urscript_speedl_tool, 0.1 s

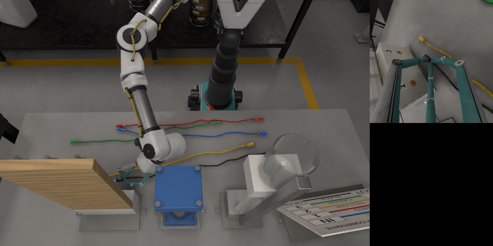R -231 928 280, -66 74 -15, 72 67 16, 9, tips 0 -17 200, 8 2 198, -8 2 198. Base. Camera 1738, 0 87 50, 100 0 0

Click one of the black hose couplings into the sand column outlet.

speedl(in_tool([-0.012, 0.031, -0.130, 0.02, -0.48, -0.47]), a=5)
rq_move(243)
set_thumb([0.000, 0.000, 0.000])
set_index([0.000, 0.000, 0.000])
set_middle([0.000, 0.000, 0.000])
set_base([0.000, 0.000, 0.00])
